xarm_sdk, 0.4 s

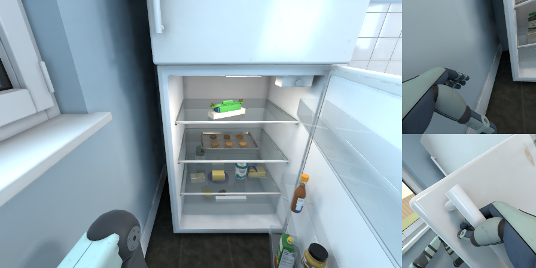R 199 -411 977, -9 100 0, 100 9 1, 0, tips 13 34 105, 18 48 106, 4 42 105, -11 42 102. L 469 198 443, 47 -26 -85, -69 -70 -17, 81, tips 13 11 103, 18 -89 104, 4 -90 105, -10 -90 102. Base. Head 0 25. Camera 144 -2 1133, 91 0 -42, 0 -100 0
right.set_servo_cartesian([198.6, -410.5, 977.2, 118.5, -89.6, 156.7])
right.set_gripper_position(0)
right.move_thumb(12.9, 33.9, 104.7)
right.move_index(17.7, 48.0, 105.6)
right.move_middle(3.8, 42.3, 104.8)
right.move_ring(-10.5, 42.5, 102.4)
left.set_servo_cartesian([469.1, 198.3, 442.6, -168.3, -30.3, -50.8])
left.set_gripper_position(850)
left.move_thumb(13.0, 10.9, 103.1)
left.move_index(18.2, -89.4, 104.1)
left.move_middle(3.7, -89.5, 105.2)
left.move_ring(-10.4, -89.9, 102.1)
base.move(0.0, 0.0, 0.0)
head.move(0.0, 24.9)

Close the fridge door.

right.set_servo_cartesian([219.9, -317.2, 978.9, 130.2, -89.7, 155.9])
right.move_thumb(14.9, 55.1, 94.7)
right.move_index(16.7, 33.1, 100.5)
right.move_middle(3.8, 35.3, 102.0)
right.move_ring(-10.5, 38.3, 102.4)
left.set_servo_cartesian([469.2, 198.2, 442.6, -168.3, -30.3, -50.8])
left.move_thumb(13.1, 10.9, 103.1)
left.move_index(18.1, -88.9, 104.5)
left.move_middle(3.2, -89.2, 105.2)
left.move_ring(-10.3, -90.1, 102.1)
base.move(0.1, 0.0, 0.0)
